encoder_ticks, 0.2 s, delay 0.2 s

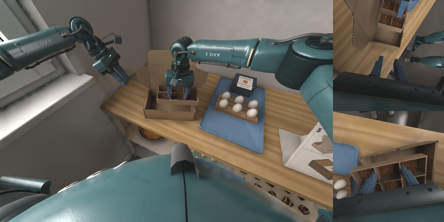R joints 95 7 -104 69 -80 80 -122, 520 0 972, -1 0 -100, -4 100 0, 65. L joints 89 53 -85 84 -68 78 -58, 523 231 1038, 2 -46 -89, -100 -4 0, 30. Torso joints 432. Base. Head 6 50. Camera 106 8 1355, 64 7 -77, 10 -99 0
3133,2130,864,2838,1141,2953,662,65,3055,2652,1081,3006,1275,2940,1383,30,432,0,0,2048,2115,2618

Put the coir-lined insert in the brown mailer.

3049,2034,838,2720,1102,2899,652,62,3055,2652,1081,3006,1275,2940,1382,30,432,0,0,2048,2116,2618
